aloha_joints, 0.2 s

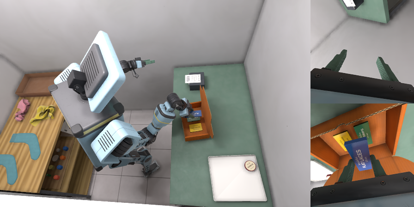R joints 34 -12 -1 114 -31 -107 25, 485 -261 124, 37 -30 -88, 63 78 -1, 42. L joints 26 23 -13 129 13 -61 51, 530 213 231, 92 -22 -33, 0 84 -54, 79. Torso joints 482. Base. Camera 125 -663 1229, 18 49 -85, 77 -61 -19
[0.450, 0.402, -0.220, 2.251, 0.223, -1.071, 0.894, 0.72, 0.587, -0.207, -0.019, 1.998, -0.541, -1.871, 0.441, 0.38, 0.482, 0.000, 0.000, 0.000]

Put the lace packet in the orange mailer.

[0.450, 0.402, -0.220, 2.252, 0.224, -1.071, 0.894, 0.72, 0.603, -0.210, -0.021, 1.932, -0.486, -1.836, 0.407, 0.37, 0.482, 0.000, 0.000, 0.000]
